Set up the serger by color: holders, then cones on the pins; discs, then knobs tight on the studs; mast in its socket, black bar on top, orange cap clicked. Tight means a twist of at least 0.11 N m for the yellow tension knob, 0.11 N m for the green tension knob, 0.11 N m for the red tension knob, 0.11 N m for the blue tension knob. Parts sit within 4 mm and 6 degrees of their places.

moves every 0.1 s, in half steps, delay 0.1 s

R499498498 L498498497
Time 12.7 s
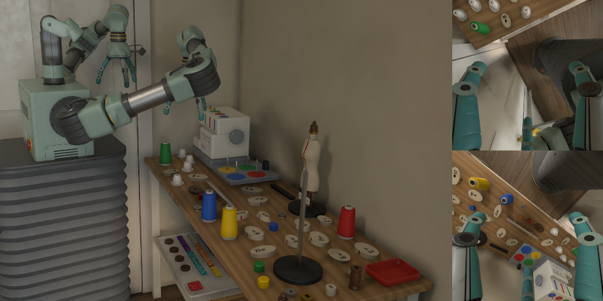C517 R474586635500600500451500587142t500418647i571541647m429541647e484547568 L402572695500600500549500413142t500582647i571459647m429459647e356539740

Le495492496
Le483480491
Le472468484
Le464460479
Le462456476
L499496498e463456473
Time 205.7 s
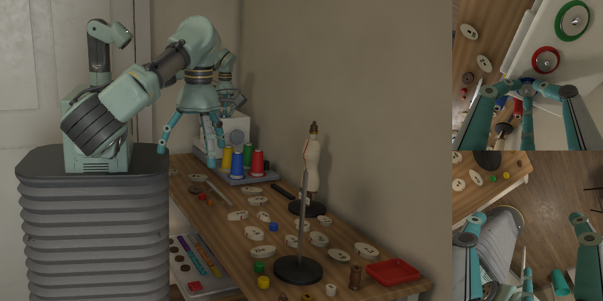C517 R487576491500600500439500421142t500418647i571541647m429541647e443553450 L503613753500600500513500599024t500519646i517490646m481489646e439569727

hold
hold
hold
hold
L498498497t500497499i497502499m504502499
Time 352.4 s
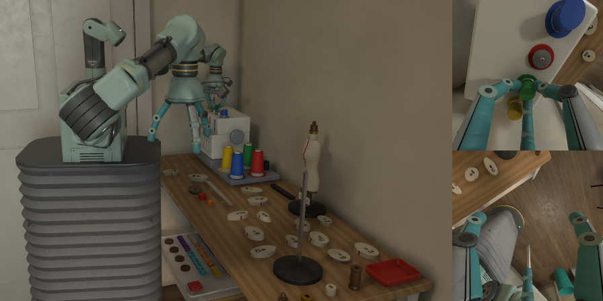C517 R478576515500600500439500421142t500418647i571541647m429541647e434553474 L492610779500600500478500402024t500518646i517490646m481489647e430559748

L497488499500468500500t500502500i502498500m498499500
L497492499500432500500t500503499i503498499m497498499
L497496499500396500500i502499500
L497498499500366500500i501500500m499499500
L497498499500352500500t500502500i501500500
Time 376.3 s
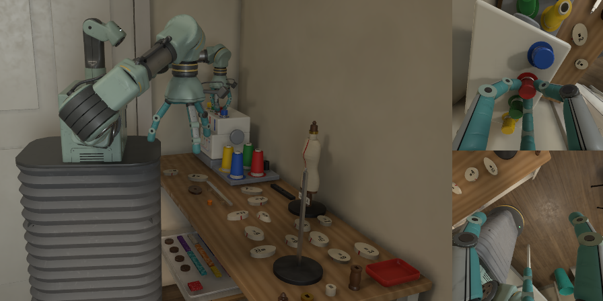C517 R478576515500600500439500421142t500418647i571541647m429541647e434553474 L498610766500600500466500406023t500519646i518490646m484491646e430557747

hold
hold
hold
L497496499500498500500t500491496i490507495m511505495
L497494499500494500500t500499500i499501500m501501500
L497494499500484500500t500501500i501499500m499499500
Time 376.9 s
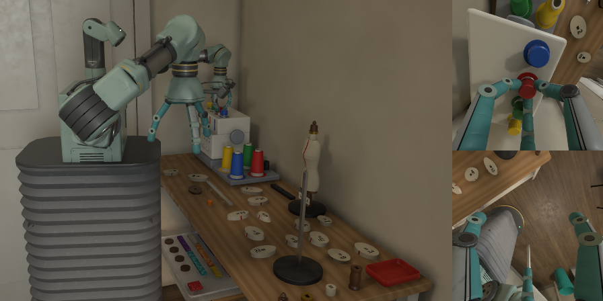C517 R478576515500600500439500421142t500418647i571541647m429541647e434553474 L498610766500600500463500407024t500520646i519490646m483491647e430557747

L497494499500468500500t500502500i502499500m498499500
L497496499500432500500t500503499i503498499m497499499
L497496499500396500500
L499496498500366500500i501499500m498499500
L499498498500352500500t500501500m497498500
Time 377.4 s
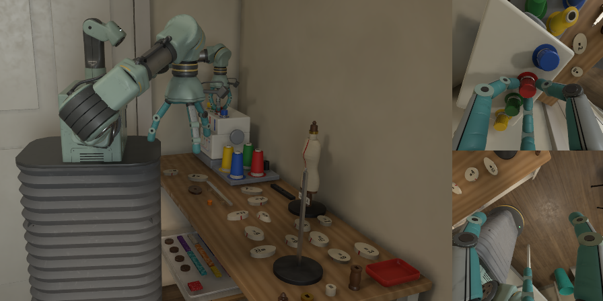C517 R478576515500600500439500421142t500418647i571541647m429541647e434553474 L498609767500600500508500400032t500524646i522488646m480489646e430558747

L498498497500348500500t500501501
L499498498500346500500
L499496498502346499500
L497498499501346502500
L497496499500346500500i500499501
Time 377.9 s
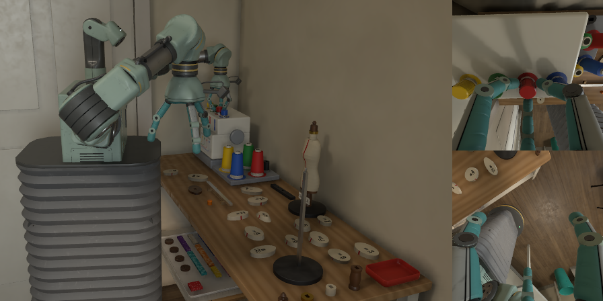C517 R478576515500600500439500421142t500418647i571541647m429541647e434553474 L498609766500600500589500455034t500525647i522488646m478488646e430560748

L497498499500346500500
L497498499500346500500
L499498498500346500500
L499496498500346500500
L499498498501346502500
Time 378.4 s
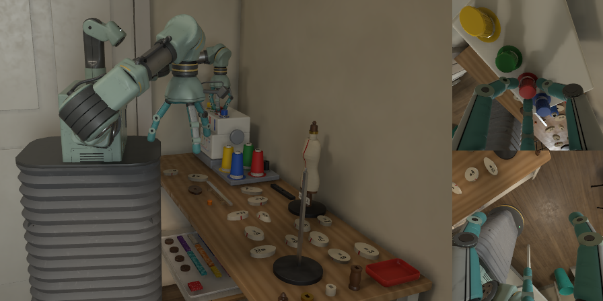C517 R478576515500600500439500421142t500418647i571541647m429541647e434553474 L498609766500600500585500552035t500525647i522487647m478488646e431562748

L497496499501346502500
L497498499501346502500
L497496499500346500500
L497498499500346500500
L497498499500344500500
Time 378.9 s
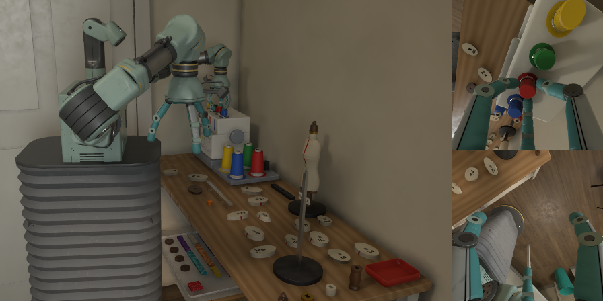C517 R478576515500600500439500421142t500418647i571541647m429541647e434553474 L498609766500600500500500600035t500525647i522487647m478488646e431564749

L497498499500344500500
L496498498500344500500
L497498499500346500500
L498498497501346502500
L499498498501346502500
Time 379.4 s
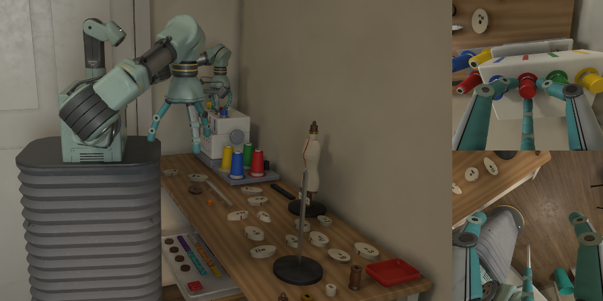C517 R478576515500600500439500421142t500418647i571541647m429541647e434553474 L498609766500600500415500552035t500525647i522487647m478488646e431567749

L499496498501346502500
L497496499502346499500
L497496499502346499500
L497498499500354500500
L497498499500392500500
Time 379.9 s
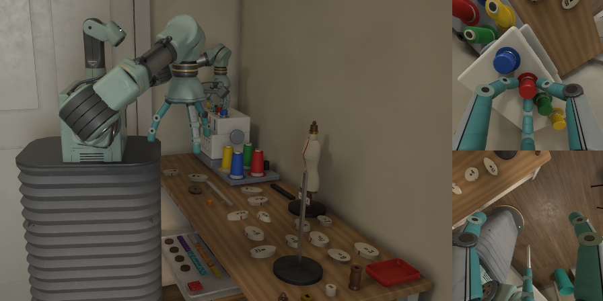C517 R478576515500600500439500421142t500418647i571541647m429541647e434553474 L498609766500600501411500455035t500525647i522487647m478488646e432570749

L499498498500436500500
hold
hold
hold
hold
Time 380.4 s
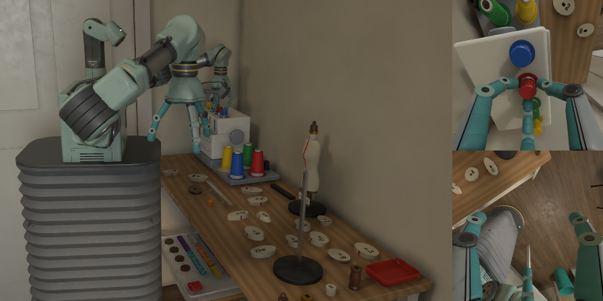C517 R478576515500600500439500421142t500418647i571541647m429541647e434553474 L498609766500600500427500432035t500525647i522487647m478488646e433571749

L497500499500502500500t500495500i496503500m503501501
L497502499500504500500i495503500m504502501
L497502499500510500500t500494500i495503500m504502500
L497500499500518500500t500499500i495503500m506503500
L497498499500536500500t500499499i498501499m502501499
L497498499499556498500t500493497i492505496m509505496
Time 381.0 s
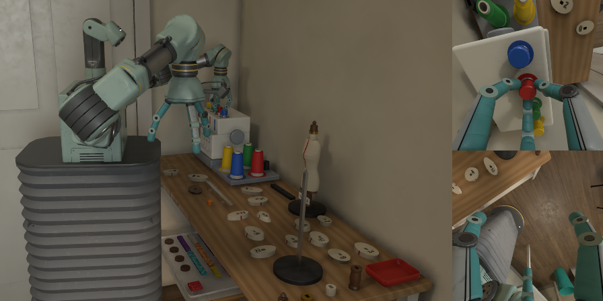C517 R478576515500600500439500421142t500418647i571541647m429541647e434553474 L498610766500600500422500438026t500521647i518489648m481489648e433571749

L497500499499588498500t500487494i485509491m515508491
L497498499499616498500t500488495i486509492m515508492
L497498499500636500500m514507493
L497496499500646500500
L497498499500650500500t500488495i484509492m515509493
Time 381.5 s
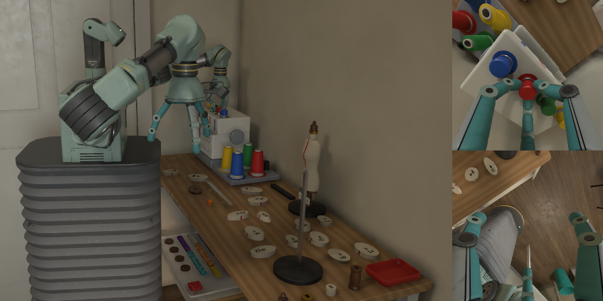C517 R478576515500600500439500421142t500418647i571541647m429541647e434553474 L498610766500600500400500505023t500519646i517490646m482490646e432569749

L499496498500650500500t500486494i482510490m517510491
L499498498500650500500t500485493i481511489m519511490
L499496498500650500500
L496496498499650498500
L496496498499650498500
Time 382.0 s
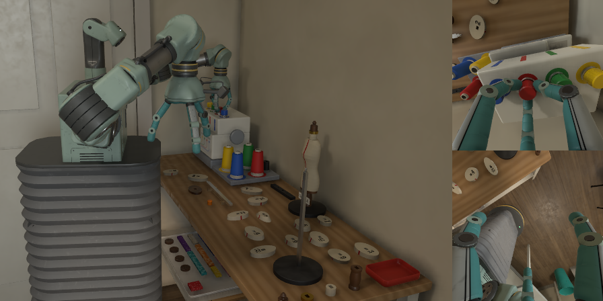C517 R478576515500600500439500421142t500418647i571541647m429541647e434553474 L498610766500600500450500586023t500519646i517491646m483490646e431566749

L496496498499650498500
L496496498500650500500
L496496498500650500500
L496496498500650500500
L496496498500650500500
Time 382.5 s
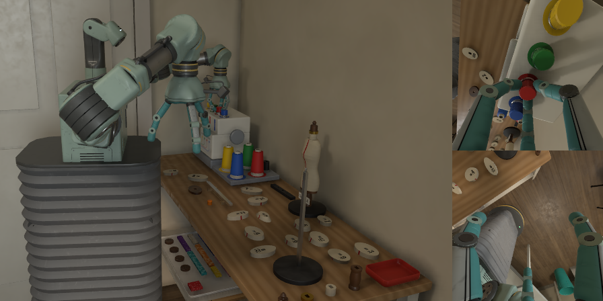C517 R478576515500600500439500421142t500418647i571541647m429541647e434553474 L498610766500600500545500589023t500519646i517491646m482491646e430564749

L496496498500650500500
L496496498500650500500
L496496498500650500500
L496498498500650500500
L496496498500650500500
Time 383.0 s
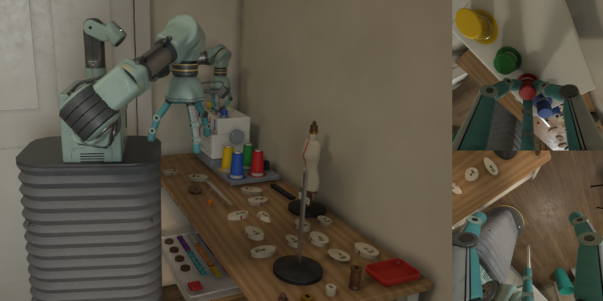C517 R478576515500600500439500421142t500418647i571541647m429541647e434553474 L498610766500600501599500511023t500519646i517491646m483490646e430562748

L496496498500650500500
L497496499500650500500
L497496499498650501500
L497496499500650500500
L497498499500650500500
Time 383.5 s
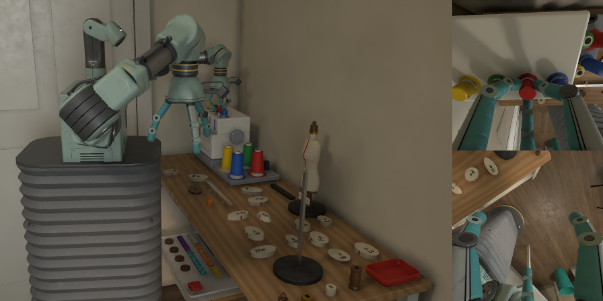C517 R478576515500600500439500421142t500418647i571541647m429541647e434553474 L498610766500600500563500423023t500519646i517491646m483490646e430560748

L497498499500650500500
L497496499500650500500
L497496499500644500500i480509489m517512490
L497496499500606500500
L497496499500564500500
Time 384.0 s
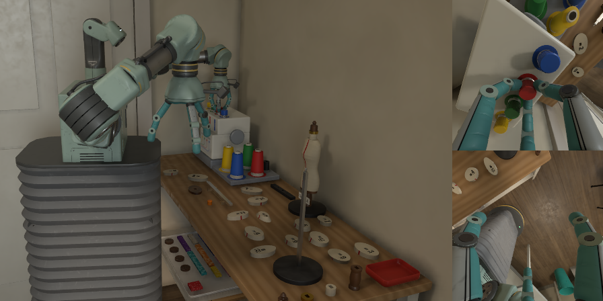C517 R478576515500600500439500421142t500418647i571541647m429541647e434553474 L498610766500600500474500404023t500519646i517490646m483491646e430558747

Lt500487494i484509491m515510491
Lt500489495i485508493m513508493
Li486507493m512508493
hold
Lt500492497i489506495m510506495
L496494500500498500500t500497499i496502499m503502499
L496490500500494500500t500501500i501500500m499500500
L496490500500484500500t500502500i502499500m498499500
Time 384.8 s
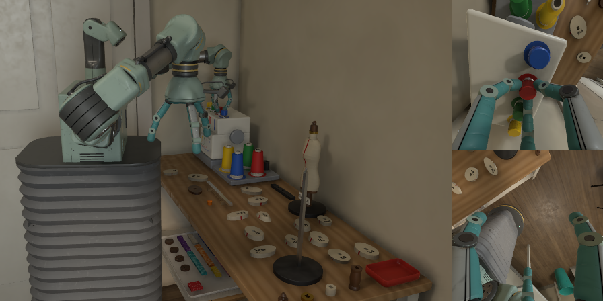C517 R478576515500600500439500421142t500418647i571541647m429541647e434553474 L498610766500600500463500407025t500520647i518490647m482490647e430558747

L497490499500468500500t500503500i502498500m497499500
L497494499500432500500t500503499i502498499m497498500
L499496498500396500500
L497498499500366500500i502499500
L497498499500352500500t500501500
